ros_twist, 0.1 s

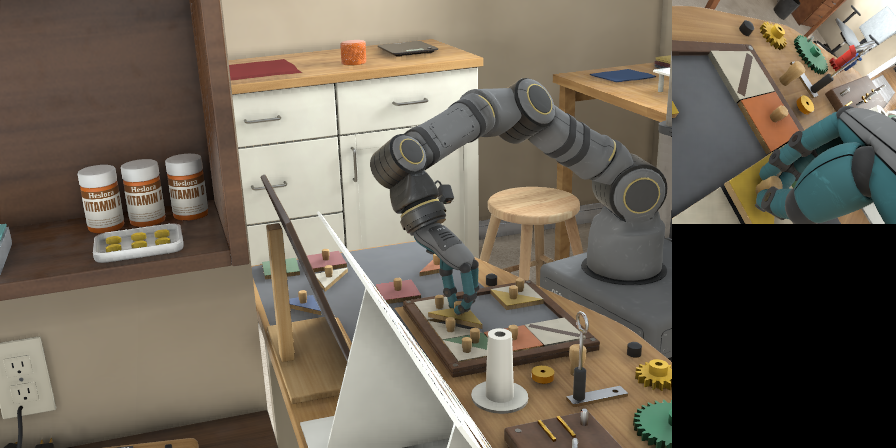R 529 165 44, -1 1 -100, -13 99 1, 5, tips 13 30 105, 21 47 106, 6 48 105. Base. Camera 1101 1042 568, -38 -85 -35, -90 43 -7

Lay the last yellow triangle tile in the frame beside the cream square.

twist: {linear: {x: 0.005, y: -0.002, z: -0.017}, angular: {x: 0.00, y: 0.00, z: 0.00}}
gripper: {position: 0.000}
thumb: {thumb_x: 0.000, thumb_y: 0.000, thumb_z: 0.000}
index: {index_x: 0.000, index_y: 0.000, index_z: 0.000}
middle: {middle_x: 0.000, middle_y: 0.000, middle_z: 0.000}
cmd_vel: {linear: {x: 0.000, y: 0.000}, angular: {z: 0.00}}
